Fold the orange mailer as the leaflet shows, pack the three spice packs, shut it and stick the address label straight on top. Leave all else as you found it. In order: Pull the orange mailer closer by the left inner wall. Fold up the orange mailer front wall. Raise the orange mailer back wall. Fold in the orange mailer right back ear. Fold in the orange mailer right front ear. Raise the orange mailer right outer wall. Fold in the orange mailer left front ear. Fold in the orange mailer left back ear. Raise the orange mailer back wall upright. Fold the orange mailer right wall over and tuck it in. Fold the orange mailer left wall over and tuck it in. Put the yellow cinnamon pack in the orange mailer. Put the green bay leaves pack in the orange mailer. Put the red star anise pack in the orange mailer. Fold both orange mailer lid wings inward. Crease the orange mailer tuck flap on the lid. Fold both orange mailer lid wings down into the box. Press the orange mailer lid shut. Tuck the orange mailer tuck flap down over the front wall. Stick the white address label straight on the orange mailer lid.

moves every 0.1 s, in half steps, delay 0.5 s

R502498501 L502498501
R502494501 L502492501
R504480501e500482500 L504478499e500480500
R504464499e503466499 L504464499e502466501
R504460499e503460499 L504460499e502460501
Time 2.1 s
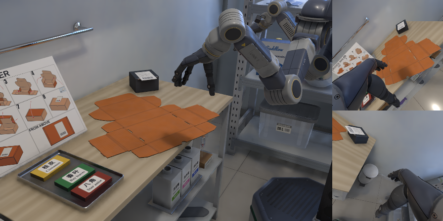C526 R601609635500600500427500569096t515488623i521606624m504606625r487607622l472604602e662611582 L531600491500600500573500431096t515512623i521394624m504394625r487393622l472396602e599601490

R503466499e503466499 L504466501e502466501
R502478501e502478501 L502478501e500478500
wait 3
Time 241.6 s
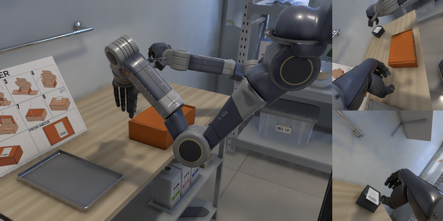C526 R492611589471571564471429565030t515524624i521569625m504569625r488570622l472572609e590612556 L481618481501600492505492400030t515475624i521431625m504430625r488430622l472428609e526616430

R503574533504502501500
R506588538504502501500
R505584540503502503500
R499578546
R493564551502502501500
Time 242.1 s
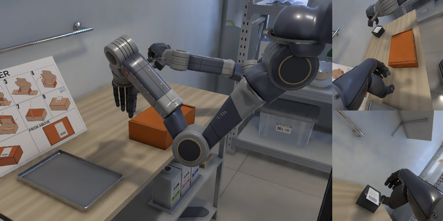C526 R492611589471571564471429565030t515524624i521569625m504569625r488570622l472572609e590612557 L481618481501600492505492400030t515475624i521431625m504430625r488430622l472428609e526616430

R495536532
hold
R503498499
hold
R501500503
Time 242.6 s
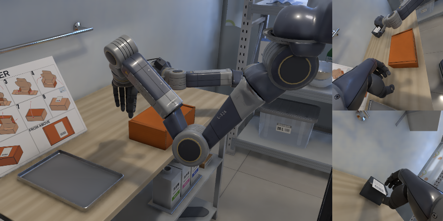C526 R492635602472569567473427563030t515524624i521569625m504569625r488570622l472572609e593614555 L481618481501600492505492400030t515475624i521431625m504430625r488430622l472428609e526616430

R493502519502500501500
R484504533
R484504535503500503500
R487504531505500504500
R489502530506500502500
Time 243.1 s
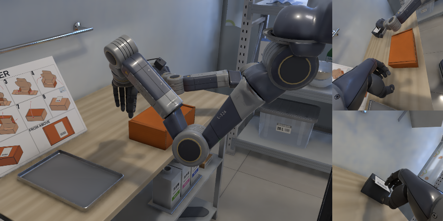C526 R491638605472568568474427563030t515524624i521569625m504569625r488570622l472572609e592614555 L481618481501600492505492400030t515475624i521431625m504430625r488430622l472428609e526616430

R493502527506500502500
R497500516
R501498504
hold
hold
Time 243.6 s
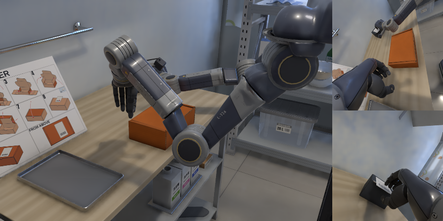C526 R487639613471565570475424560030t515524624i521569625m504569625r488570622l472572609e586609556 L481618481501600492505492400030t515475624i521431625m504430625r488430622l472428609e526616430

hold
Rt500504500i500495500m500496500r500495500l500496500
Rt500505500m500495500r500494500l500495500
Ri500494500m500495500r500494500l500495500
Rt500504500i500494500m500495500r500494500l500495500
Rt500503500i500494500m500495500r500494500l500495500
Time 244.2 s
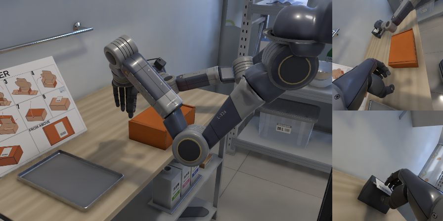C526 R486639616471564571476423559030t515524624i521569625m504569625r488570622l472572609e584608555 L481618481501600492505492400030t515475624i521431625m504430625r488430622l472428609e526616430

Rt500503500i500494500m500495500r500494500l500495500
Rt500504500i500494500m500494500r500494500l500495500
Rt500504500i500494500m500494500r500494500l500495500
Rt500504500i500494499m500494499r500494499l500495500
Rt500504500i500498499m500494499l501495500
